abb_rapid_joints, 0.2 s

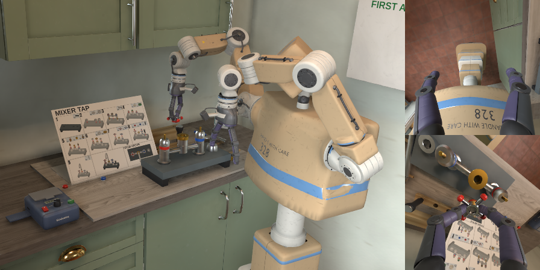R joints 20 137 -22 112 -68 42 64, 213 -546 246, 7 3 -100, 75 66 8, 18, tips 0 -17 145, 0 17 145. L joints 156 -15 -114 83 -46 67 -68, 284 -32 307, 0 0 -100, 0 -100 0, 126, tips 0 75 146, 0 -74 147. Torso joints 550. Base. Camera 994 1107 864, -45 -82 -35, -88 47 6
T_ROB_R: MoveAbsJ [19.6,137.0,-22.0,112.4,-67.8,42.3,63.8], vmax, fine, tool0;
T_ROB_R: g_MoveTo 17.6;
T_ROB_R: Set_thumb [0.0,-17.2,145.5];
T_ROB_R: Set_index [0.0,17.0,145.3];
T_ROB_L: MoveAbsJ [156.0,-15.2,-114.3,82.9,-45.5,66.7,-67.6], vmax, fine, tool0;
T_ROB_L: g_MoveTo 126.1;
T_ROB_L: Set_thumb [0.0,74.6,146.0];
T_ROB_L: Set_index [0.0,-74.1,146.5];
Set_torso [549.6];
Set_base [0.0,0.0,0.0];

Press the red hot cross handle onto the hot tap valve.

T_ROB_R: MoveAbsJ [9.0,138.1,-8.8,111.1,-68.3,44.8,63.4], vmax, fine, tool0;
T_ROB_R: g_MoveTo 2.9;
T_ROB_R: Set_thumb [0.0,0.5,138.2];
T_ROB_R: Set_index [0.0,-8.4,133.7];
T_ROB_L: MoveAbsJ [156.0,-15.1,-114.3,83.0,-45.5,66.7,-67.5], vmax, fine, tool0;
Set_base [-0.2,-0.1,0.0];
